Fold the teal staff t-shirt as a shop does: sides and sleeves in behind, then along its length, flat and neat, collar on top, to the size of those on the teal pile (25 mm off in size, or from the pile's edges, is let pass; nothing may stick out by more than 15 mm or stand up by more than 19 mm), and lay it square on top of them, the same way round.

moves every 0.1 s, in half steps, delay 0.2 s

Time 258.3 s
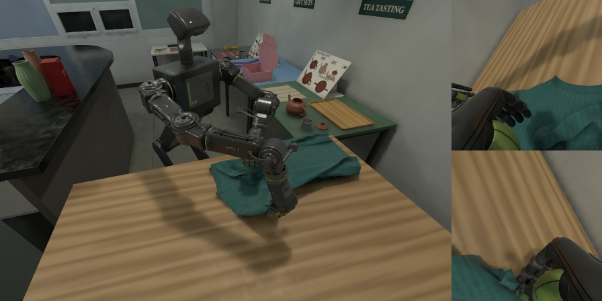C539 R536640353476594524566534433000t515538625i521551625m505550626r488547622l472549610e464588393 L519640412500600500539500592050t515485624i521421626m504420625r487420622l472418609e553618500

L500500522500470500500
L500500520500470500500
L500502520500468500500
L498504521500468500500
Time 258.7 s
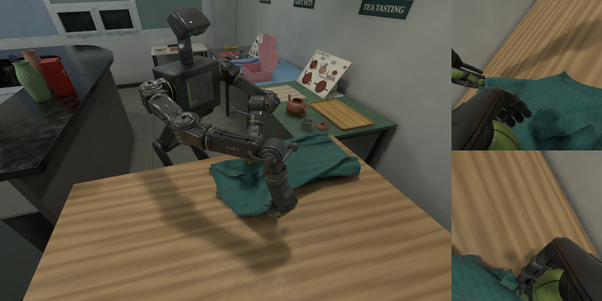C539 R536640353476594524566534433000t515538625i521551625m505550626r488547622l472549610e464588393 L519640416500600500517500599050t515485624i521421626m504420625r487420622l472418609e554620503

L498506521500466500500
L498510521500466500500
L498516521500466500500
L497518519502468500500
